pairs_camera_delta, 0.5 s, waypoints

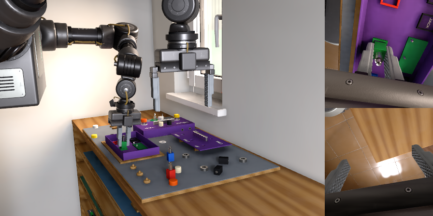R 46 -11 749, 3 98 20, 96 -8 26, 110. L -144 128 1248, -7 97 25, 91 -3 41, 19. Base. Camera 420, -4 -98 -21

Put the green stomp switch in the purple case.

R: position x=+0 y=+0 z=+0 | L: position x=-2 y=+3 z=+2 rotation rx=-2.6 ry=+1.4 rz=-6.1 grip=-19 | base forward=+0 left=+0 turn_left=+0.0
